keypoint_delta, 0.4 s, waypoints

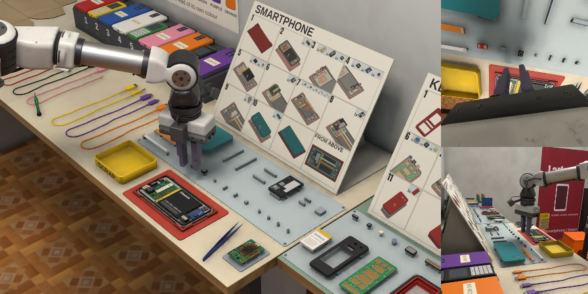R -108 903 1289, 0 100 1, 89 1 -46, 21. Camera 949, -3 56 83, 100 5 0

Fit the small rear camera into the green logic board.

R528512515513499514493499488
